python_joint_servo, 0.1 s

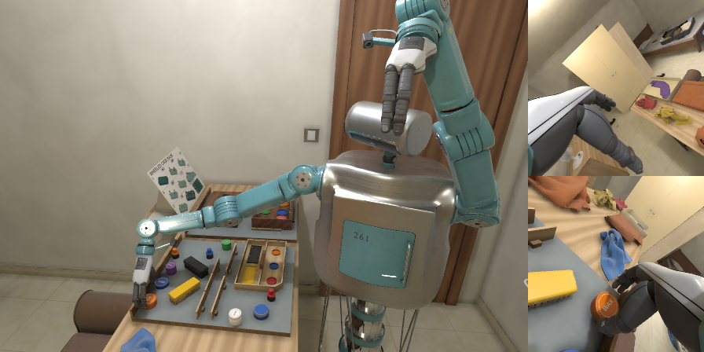R joints 24 57 20 36 74 -76 -76, 375 -682 59, 0 0 -100, 95 31 0, 62, tips 15 8 124, 24 86 125, 6 86 125. L joints 144 -17 -27 24 30 -113 29, 447 7 725, 19 0 -98, -98 0 -19, 96, tips 15 12 123, 21 -106 124, 4 -106 125. Torso joints 388. Base. Camera 980 25 847, -84 -38 -39, -41 91 -1
right.servo_j([0.421, 0.998, 0.358, 0.637, 1.295, -1.320, -1.321])
right.gripper.move(0.062)
right.move_thumb(0.015, 0.008, 0.124)
right.move_index(0.024, 0.086, 0.125)
right.move_middle(0.006, 0.086, 0.125)
left.servo_j([2.506, -0.299, -0.468, 0.426, 0.520, -1.968, 0.508])
left.gripper.move(0.096)
left.move_thumb(0.015, 0.012, 0.123)
left.move_index(0.021, -0.106, 0.124)
left.move_middle(0.004, -0.106, 0.125)
torso.move(0.388)
base.move(0.000, 0.000, 0.000)

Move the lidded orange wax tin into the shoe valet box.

right.servo_j([0.457, 0.987, 0.341, 0.577, 1.287, -1.302, -1.365])
right.gripper.move(0.063)
right.move_thumb(0.015, 0.008, 0.125)
right.move_index(0.024, 0.085, 0.125)
right.move_middle(0.006, 0.085, 0.125)
